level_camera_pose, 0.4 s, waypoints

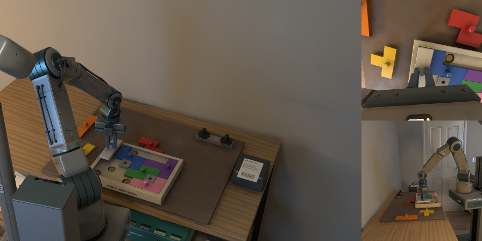R -198 1275 1546, 0 100 0, 100 0 -9, 14. Base. Camera 1363, 3 59 80, 100 -6 0
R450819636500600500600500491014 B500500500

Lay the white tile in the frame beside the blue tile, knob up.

R451820636500600500600500492008
